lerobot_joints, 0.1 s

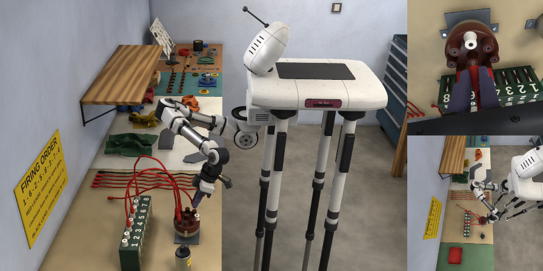R joints 0 110 -83 133 90 -95 126, 441 332 173, 39 6 -92, -14 99 0, 12. Torso joints 667. Base. Camera 344 1630 1202, 4 -87 -49, -100 -5 0
{"j1.pos": -0.3, "j2.pos": 109.8, "j3.pos": -83.4, "j4.pos": 133.4, "j5.pos": 90.2, "j6.pos": -94.5, "j7.pos": 125.9, "grip.pos": 11, "t1.pos": 666.6, "forward.pos": 0.0, "left.pos": 0.0, "turn_left.pos": 0.0}

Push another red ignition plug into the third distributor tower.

{"j1.pos": -6.9, "j2.pos": 111.7, "j3.pos": -90.5, "j4.pos": 132.1, "j5.pos": 79.2, "j6.pos": -96.7, "j7.pos": 129.2, "grip.pos": 0, "t1.pos": 665.6, "forward.pos": 0.0, "left.pos": 0.0, "turn_left.pos": 0.0}
